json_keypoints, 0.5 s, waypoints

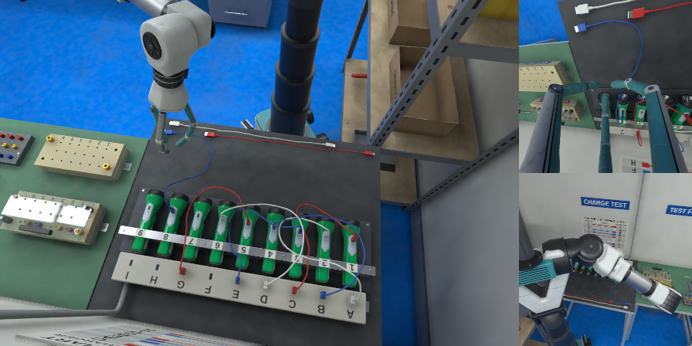R 215 -489 925, 9 -28 -95, 92 38 -2, 25, tips 0 -19 200, 16 10 199, -16 9 200. Base. Camera 668 -429 1594, -39 17 -91, 40 92 0
{"arm": {"points": [204.2, -454.7, 1040.0, 194.6, -497.2, 926.0, 236.1, -480.1, 924.9], "thumb": [0.0, -18.9, 199.6], "index": [16.3, 9.6, 199.5], "middle": [-16.4, 9.1, 199.8]}, "base": [0.0, 0.0, 0.000]}

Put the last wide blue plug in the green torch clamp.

{"arm": {"points": [135.6, -401.8, 980.1, 95.8, -479.6, 894.9, 123.0, -454.0, 870.4], "index": [16.4, 9.6, 199.4], "middle": [-16.5, 9.1, 199.8]}, "base": [0.2, -0.1, 0.000]}
